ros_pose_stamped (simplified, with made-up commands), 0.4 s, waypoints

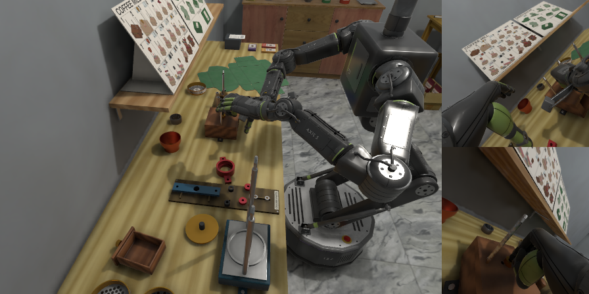R 584 -6 90, 47 -29 -83, 72 -43 55, 0, tips 21 44 80, 17 48 125, 6 44 74, -10 40 66, -22 39 60. L 514 214 218, 43 -24 -87, -77 41 -50, 96, tips 15 12 123, 21 -106 124, 4 -106 125, -13 -107 122, -28 -104 102. Base. Camera 455 977 760, 11 -74 -66, -99 -14 0
right_pose: {position: {x: 0.5838, y: -0.0059, z: 0.0903}, orientation: {x: 0.834, y: 0.470, z: 0.138, w: 0.253}}
right_gripper: {position: 0.0000}
right_thumb: {thumb_x: 0.0209, thumb_y: 0.0444, thumb_z: 0.0801}
right_index: {index_x: 0.0172, index_y: 0.0480, index_z: 0.1246}
right_middle: {middle_x: 0.0061, middle_y: 0.0436, middle_z: 0.0743}
right_ring: {ring_x: -0.0099, ring_y: 0.0405, ring_z: 0.0661}
right_little: {little_x: -0.0221, little_y: 0.0388, little_z: 0.0599}
left_pose: {position: {x: 0.5139, y: 0.2137, z: 0.2183}, orientation: {x: -0.497, y: 0.829, z: -0.222, w: 0.129}}
left_gripper: {position: 0.0960}
left_thumb: {thumb_x: 0.0150, thumb_y: 0.0120, thumb_z: 0.1231}
left_index: {index_x: 0.0211, index_y: -0.1057, index_z: 0.1242}
left_middle: {middle_x: 0.0040, middle_y: -0.1062, middle_z: 0.1253}
left_ring: {ring_x: -0.0125, ring_y: -0.1069, ring_z: 0.1215}
left_little: {little_x: -0.0281, little_y: -0.1044, little_z: 0.1022}
base: {forward: 0.0000, left: 0.0000, turn_left: 0.000}

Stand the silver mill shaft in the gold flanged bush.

right_pose: {position: {x: 0.5805, y: -0.0048, z: 0.1212}, orientation: {x: 0.834, y: 0.470, z: 0.138, w: 0.253}}
right_thumb: {thumb_x: 0.0215, thumb_y: 0.0445, thumb_z: 0.0798}
right_index: {index_x: 0.0172, index_y: 0.0465, index_z: 0.1239}
right_middle: {middle_x: 0.0062, middle_y: 0.0434, middle_z: 0.0749}
right_ring: {ring_x: -0.0101, ring_y: 0.0402, ring_z: 0.0663}
right_little: {little_x: -0.0222, little_y: 0.0389, little_z: 0.0601}
left_pose: {position: {x: 0.5124, y: 0.2137, z: 0.2194}, orientation: {x: -0.496, y: 0.829, z: -0.223, w: 0.130}}
base: {forward: 0.0002, left: 0.0000, turn_left: 0.000}
